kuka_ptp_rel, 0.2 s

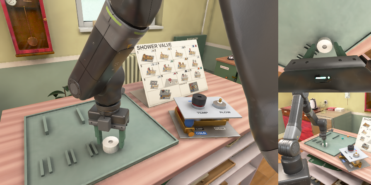R joints -56 44 96 0 40 66, 372 343 33, 0 0 -100, -19 -98 0, 64. Torso joints 491. Base. Camera -36 252 418, 89 1 -45, 3 -100 3

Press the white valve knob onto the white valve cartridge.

PTP_REL {A1 -0.07, A2 0.28, A3 -0.06, A4 0.00, A5 -0.23, A6 0.07}
